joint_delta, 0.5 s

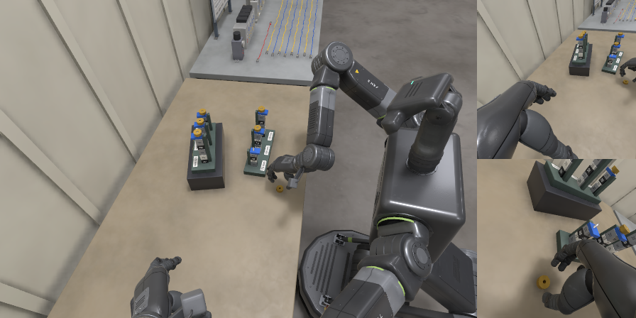R joints 132 7 -109 121 -99 83 -52, 398 18 57, 0 0 -100, 97 -26 0, 45, tips 15 17 125, 24 77 125, 6 77 125, -10 40 66, -21 39 60. L joints 133 63 -76 45 116 -115 -17, 436 484 335, -22 -37 -90, -87 50 0, 96, tips 15 12 123, 21 -106 124, 4 -106 125, -13 -107 122, -28 -104 102. Torso joints 191. Base. Camera 257 557 871, 31 -56 -77, -91 -40 -8

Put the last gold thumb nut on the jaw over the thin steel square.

R463478452502446477542480t500511500i500489501m500491501r500500500l500500500 L498501500502501501500500 T501 B500500500
